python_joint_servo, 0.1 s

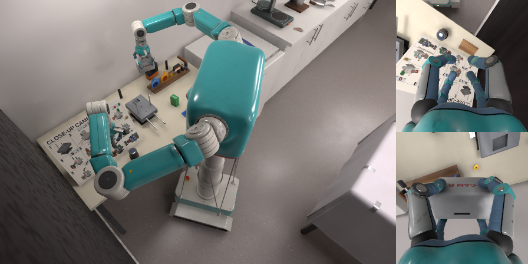R joints 68 59 -72 80 87 -80 38, 527 -346 1077, 0 -1 -100, 100 -5 0, 77, tips 0 -45 123, 45 0 123, 0 45 123, -45 0 123. L joints 61 55 -55 107 81 -97 17, 441 242 1132, 0 1 -100, -72 70 1, 33, tips 0 23 123, 23 0 123, 0 -24 123, -23 0 123. Torso joints 644. Base. Camera -24 709 2064, 10 -55 -83, -97 -25 4
right.servo_j([1.181, 1.023, -1.259, 1.398, 1.518, -1.394, 0.656])
right.gripper.move(0.077)
right.move_thumb(0.000, -0.045, 0.123)
right.move_index(0.045, 0.000, 0.123)
right.move_middle(0.000, 0.045, 0.123)
right.move_ring(-0.045, 0.000, 0.123)
left.servo_j([1.073, 0.962, -0.956, 1.869, 1.414, -1.694, 0.291])
left.gripper.move(0.033)
left.move_thumb(0.000, 0.023, 0.123)
left.move_index(0.023, 0.000, 0.123)
left.move_middle(0.000, -0.024, 0.123)
left.move_ring(-0.023, 0.000, 0.123)
torso.move(0.644)
base.move(0.000, 0.000, 0.000)

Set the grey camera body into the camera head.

right.servo_j([1.245, 0.998, -1.262, 1.497, 1.534, -1.445, 1.018])
right.gripper.move(0.062)
right.move_thumb(0.000, -0.001, 0.104)
right.move_index(-0.014, 0.003, 0.086)
right.move_middle(-0.001, -0.014, 0.086)
right.move_ring(0.014, 0.003, 0.085)
left.servo_j([1.076, 0.963, -0.954, 1.867, 1.418, -1.697, 0.290])
torso.move(0.642)
base.move(0.001, 0.000, 0.000)
